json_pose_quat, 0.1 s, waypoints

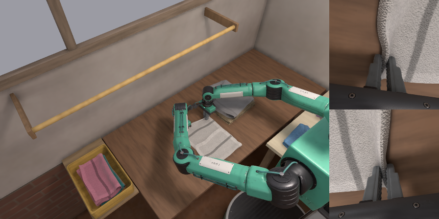R 695 4 15, -10 5 -99, 100 -1 -10, 9. L 698 190 15, -9 -6 -99, -99 -5 10, 9. Base. Camera 25 755 1258, 55 -35 -76, -58 -82 -4
{"right": {"position": [0.695, 0.004, 0.015], "rotation": [0.052, -0.710, -0.702, 0.017], "gripper": 0.009}, "left": {"position": [0.698, 0.190, 0.015], "rotation": [0.054, 0.724, -0.688, -0.014], "gripper": 0.009}, "base": [0.000, 0.000, 0.000]}

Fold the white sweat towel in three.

{"right": {"position": [0.691, 0.003, 0.011], "rotation": [0.053, -0.710, -0.702, 0.018], "gripper": 0.004}, "left": {"position": [0.694, 0.190, 0.013], "rotation": [0.057, 0.723, -0.689, -0.015], "gripper": 0.004}, "base": [0.000, -0.001, 0.000]}
